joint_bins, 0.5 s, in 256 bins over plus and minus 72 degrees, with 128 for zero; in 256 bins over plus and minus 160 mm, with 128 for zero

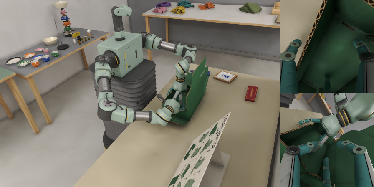R joints 75 51 -93 90 -29 61 127, 495 -104 107, -6 98 -20, 89 14 43, 58, tips 0 -38 146, 32 19 146, -33 16 147. L joints 78 15 -82 99 -138 119 104, 447 9 17, -5 0 -100, 48 88 -3, 142, tips 0 83 146, 71 -41 146, -71 -41 147. Torso joints 253. Base. Camera 905 -1035 878, -49 66 -58, 84 54 -8

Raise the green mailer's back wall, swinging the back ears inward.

126 129 129 130 127 125 123 109 128 128 128 128 128 128 128 130 128 128 128 128 128 128 128 128 239 128 127 129 128 129 128 128 128 128 128 128 128 128
